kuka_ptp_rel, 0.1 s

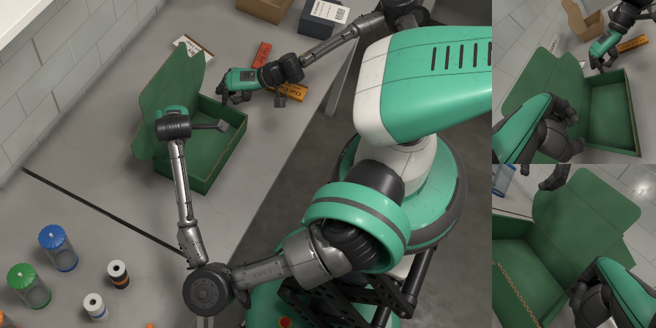R joints 65 68 -86 125 16 -37 65, 483 -138 89, 31 15 -94, 85 40 34, 0, tips 21 44 81, 17 48 125, 6 44 75, -10 40 66, -22 39 60. L joints 57 40 -43 108 70 -79 -5, 491 84 197, 1 0 -100, -55 83 0, 26, tips 15 -27 124, 21 -68 125, 4 -67 125, -12 -68 122, -28 -70 109. Torso joints 284. Base. Camera 70 706 1321, 19 -48 -85, -89 -46 6

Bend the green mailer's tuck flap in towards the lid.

L: PTP_REL {A1 1.41, A2 -0.98, A3 -0.55, A4 0.86, A5 -2.97, A6 -1.76, A7 5.82}
L: GRIP(25.5)
